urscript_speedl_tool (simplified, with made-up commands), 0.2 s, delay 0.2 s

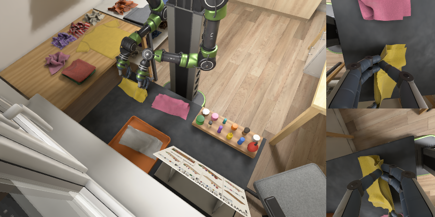R -326 940 850, -6 99 -8, 71 10 70, 0, tips 0 -5 146, 12 9 147, -12 7 147. L -191 940 745, -6 99 -9, -61 -11 -79, 0, tips 0 3 146, 12 -8 148, -12 -7 146. Base. Camera 1000, -6 85 52, 100 7 0

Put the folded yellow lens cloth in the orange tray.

right: speedl(in_tool([-0.014, -0.061, -0.075, 0.00, -0.04, 0.00]), a=5)
right: rq_move(255)
right: set_thumb([0.000, 0.000, 0.000])
right: set_index([0.000, 0.000, 0.000])
right: set_middle([0.000, 0.000, 0.000])
left: speedl(in_tool([0.006, 0.058, -0.076, 0.00, 0.00, -0.02]), a=5)
left: rq_move(255)
left: set_thumb([0.000, 0.000, 0.000])
left: set_index([0.000, 0.000, 0.000])
left: set_middle([0.000, 0.000, 0.000])
set_base([0.000, 0.000, 0.00])
